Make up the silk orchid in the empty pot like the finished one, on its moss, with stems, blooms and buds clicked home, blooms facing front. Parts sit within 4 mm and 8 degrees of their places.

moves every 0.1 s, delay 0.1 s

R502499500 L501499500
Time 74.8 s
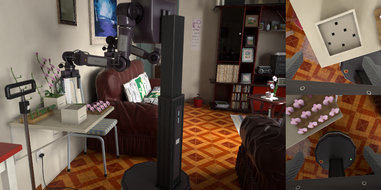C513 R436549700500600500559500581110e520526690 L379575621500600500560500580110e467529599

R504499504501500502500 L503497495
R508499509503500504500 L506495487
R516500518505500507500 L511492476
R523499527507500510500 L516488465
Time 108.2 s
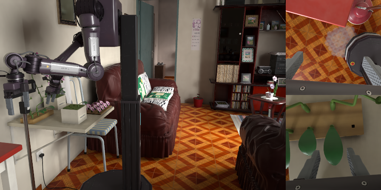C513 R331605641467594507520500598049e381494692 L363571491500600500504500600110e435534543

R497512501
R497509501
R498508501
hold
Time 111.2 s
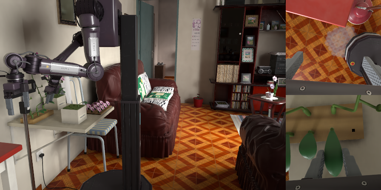C513 R332599641466594504512500599033e382489696 L363571491500600500504500600110e435534543

R533470504500471499500e514471534
R536475505500469500500e517474531
R536480504500469500500e519477528
R536483503500469499500e520480524
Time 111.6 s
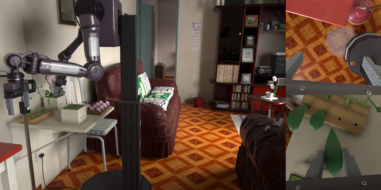C513 R347588643468594489466500594032e389478710 L363571491500600500504500600110e435534543

R537485503500468499500e521481522
R538487504500468500500e523484520
R539488505500468500500e529492519
R541489505500468500500e530493518
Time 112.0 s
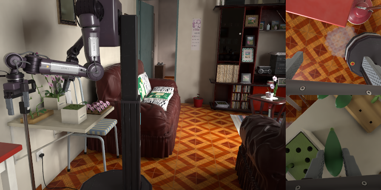C513 R363582645477594475426500567032e401471720 L363571491500600500504500600110e435534543

R544492506500469500500e529495514
R545496506500470500500e528497512
R542506506500474499500e520502507
R534515505500481500500e512506503
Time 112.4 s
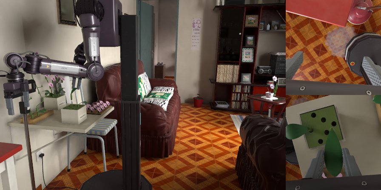C513 R382581648491594468404500529032e413470725 L363571491500600500504500600110e435534543

R520519503501490500500e504510500
R507519501e495510497
R502512500500499500500
hold
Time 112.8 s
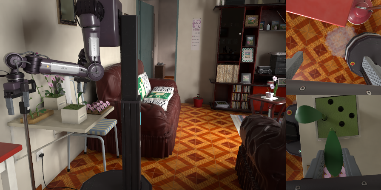C513 R387588648494594467402500520032e413473725 L363571491500600500504500600110e435534543

hold
hold
hold
R500500500
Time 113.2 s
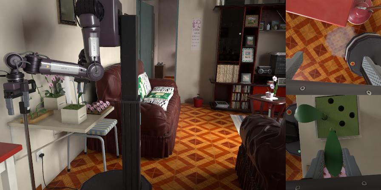C513 R387588648494594467402500520032e413473725 L363571491500600500504500600110e435534543

R500502500
R500504499
R501505499
R501505500501501500500
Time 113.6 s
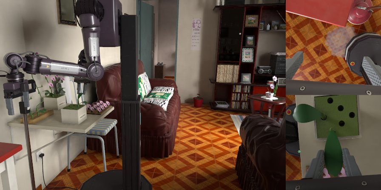C513 R387590648494594467402500520032e412474724 L363571491500600500504500600110e435534543

R501504500
R501504500
R501505500
R501505500
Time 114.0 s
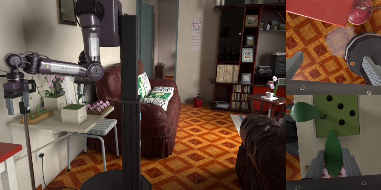C513 R387592648493595468402500520032e411475724 L363571491500600500504500600110e435534543

R501505500
R501504499
R501504499
R500505500
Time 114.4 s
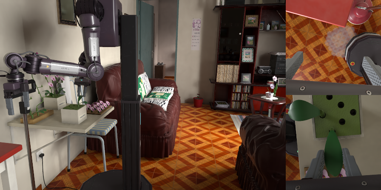C513 R387594648494595468402500520033e410477723 L363571491500600500504500600110e435534543

R501499499
hold
hold
hold
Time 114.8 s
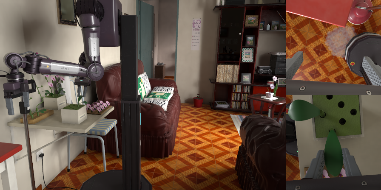C513 R387594648494595468402500520032e410477723 L363571491500600500504500600110e435534543

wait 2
R500500500
R500502500
R501504500
R501504500
R501504499
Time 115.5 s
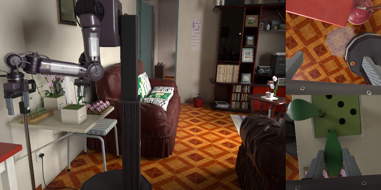C513 R387595648494595468402500520032e410477723 L363571491500600500504500600110e435534543

hold
R501499500
hold
hold
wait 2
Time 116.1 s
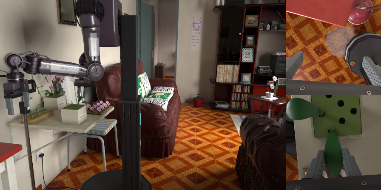C513 R387596648494595468402500520032e409478722 L363571491500600500504500600110e435534543

hold
R501500500500500500517
hold
hold
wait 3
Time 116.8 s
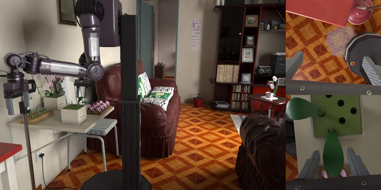C513 R387596648494595468402500520049e409478722 L363571491500600500504500600110e435534543

R502491502
R502482505
R500475506500502500500
R495473505500505500500
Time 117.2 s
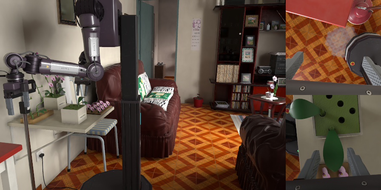C513 R387589650493595468402500522049e414474725 L363571491500600500504500600110e435534543

R481476498500513500500
R467482490501522500500
R460489484501528499500
R458496481501530499500e465510484
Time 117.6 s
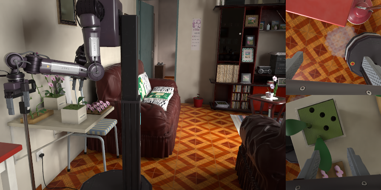C513 R374581647485595472413501550049e411473724 L363571491500600500504500600110e435534543

R461501481502531499500
R463502482502532499500
R465504482501532499500
R465506483500532499500
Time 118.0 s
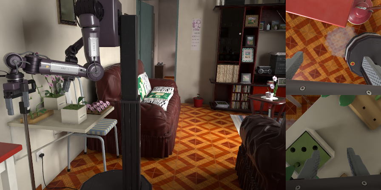C513 R357583639476596484446500584049e395480714 L363571491500600500504500600110e435534543

R465508483500532499500e469517467
R465509483501531499500
R463512483501531499500
R462517483500531499500
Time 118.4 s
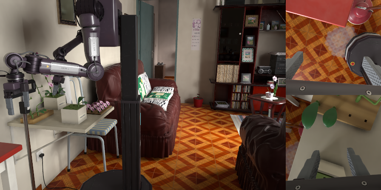C513 R340587632473596498491500600049e383488698 L363571491500600500504500600110e435534543

R466524485500526499500
R472529489500519499500
R482526495500510500500e493512472
R491520501500503501500e496506485
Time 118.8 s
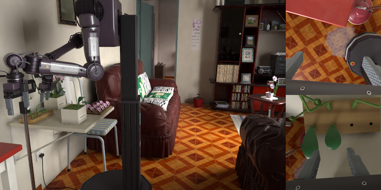C513 R328599626476597506521500598049e377497682 L363572491500600500504500600110e435534543

R497510503
hold
hold
R501500501
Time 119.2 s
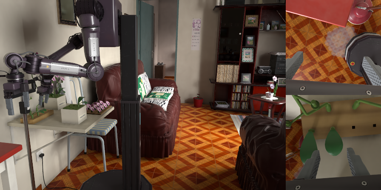C513 R327602627475597506521500598049e377497681 L363571491500600500504500600110e435534543

R500501501
R499506501
R498511502
R497515502
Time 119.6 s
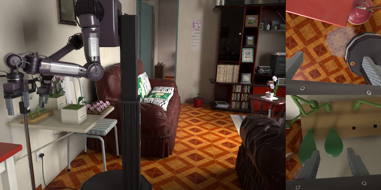C513 R326605627475597506521500598049e377498680 L363571491500600500504500600110e435534543

R496516502
R496514502
R497512501
R498510501
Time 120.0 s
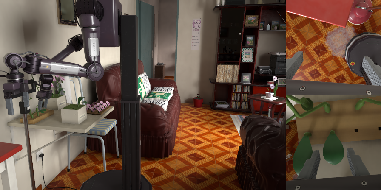C513 R324611628475597506521500598049e378501676 L363571491500600500504500600110e435534543

R499508501
R500504501
R501501501
hold
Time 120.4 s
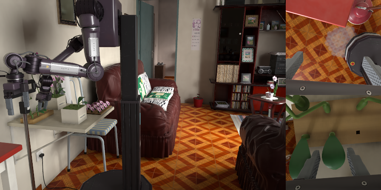C513 R323614628475597506521500598049e378502674 L363571491500600500504500600110e435534543

R501499501500500500497
R501499501499500500496
hold
hold
R501499500500500500497
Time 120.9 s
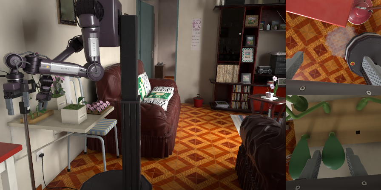C513 R323614628475597505521501598045e378502674 L363571491500600500504500600110e435534543

hold
R501499501500500500497
hold
R501499501500500500497
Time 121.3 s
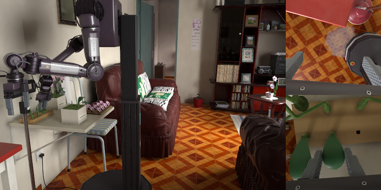C513 R323614628475597505521501598040e378502674 L363571491500600500504500600110e435534543

hold
R501500501500500501497
hold
R501500501500500500497
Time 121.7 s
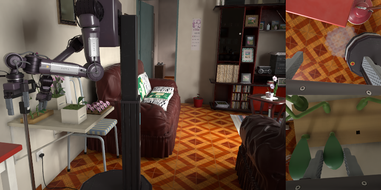C513 R323614628474597505521501598036e378502675 L363571491500600500504500600110e435534543

hold
R501498500
R501492500500500500497
R501486501
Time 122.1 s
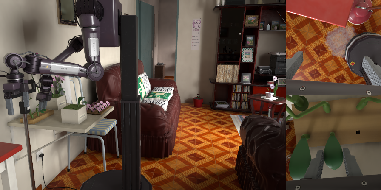C513 R323613628475597505521501598034e378502675 L363571491500600500504500600110e435534543

R501481501e495490506
R502479501500498500500
R503481501500492500500
R505485501500484500500
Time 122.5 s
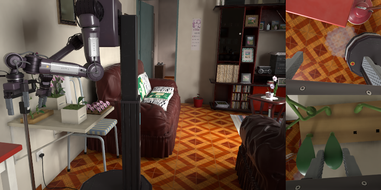C513 R324604628474597503515501599033e377497680 L363571491500600500504500600110e435534543

R507485501500476500500
R508484501500472500500
R510485502500470500500e498481516
R511486502500470500500e498481514
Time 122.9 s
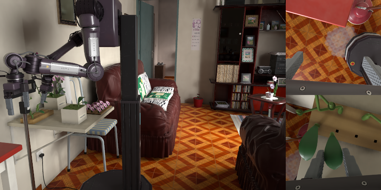C513 R327598628475597493475500597033e377490688 L363571491500600500504500600110e435534543

R511487501500470500500e499483512
R512488501500470500500e499485510
R512489501500470500500e499485509
R511489501500470500500
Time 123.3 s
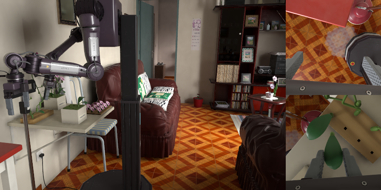C513 R332593629481597483434500575033e377483694 L363571491500600500504500600110e435534543

R512489501500470500500
R513490502500470499500
R513491502500470499500
R513491502500470500500e495486499
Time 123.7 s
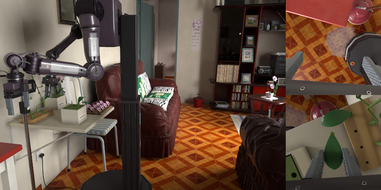C513 R337589629491597476407501538033e377477696 L363571491500600500504500600110e435534543

R514491501500470501500e494486497
R514491501500470501500e494487496
R515493502501470500500
R515493502501470500500
